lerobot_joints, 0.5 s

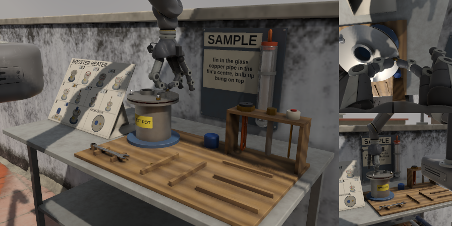R joints -22 58 -4 64 -14 68 0, 722 234 186, 0 0 -100, 100 -2 0, 5, tips 0 -16 159, 30 95 176, 0 12 161, -30 95 176. Torso joints 906. Base. Camera -30 -565 385, 67 70 -26, 72 -69 0
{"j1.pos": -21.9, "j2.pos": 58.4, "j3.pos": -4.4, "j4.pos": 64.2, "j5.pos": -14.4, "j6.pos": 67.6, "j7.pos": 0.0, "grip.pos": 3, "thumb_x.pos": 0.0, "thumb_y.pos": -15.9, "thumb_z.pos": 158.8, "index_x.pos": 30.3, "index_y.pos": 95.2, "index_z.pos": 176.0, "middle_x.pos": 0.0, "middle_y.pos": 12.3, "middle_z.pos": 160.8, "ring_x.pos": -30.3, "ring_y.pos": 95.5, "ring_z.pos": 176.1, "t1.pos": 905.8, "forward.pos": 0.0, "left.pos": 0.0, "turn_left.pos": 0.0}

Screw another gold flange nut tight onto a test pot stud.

{"j1.pos": -28.9, "j2.pos": 64.3, "j3.pos": -19.2, "j4.pos": 55.4, "j5.pos": -6.4, "j6.pos": 80.2, "j7.pos": 53.0, "grip.pos": 0, "thumb_x.pos": 0.0, "thumb_y.pos": 6.4, "thumb_z.pos": 142.0, "index_x.pos": 30.3, "index_y.pos": 95.8, "index_z.pos": 176.1, "middle_x.pos": 0.0, "middle_y.pos": -22.3, "middle_z.pos": 132.1, "ring_x.pos": -30.3, "ring_y.pos": 95.2, "ring_z.pos": 176.2, "t1.pos": 905.7, "forward.pos": 0.1, "left.pos": 0.0, "turn_left.pos": 0.0}
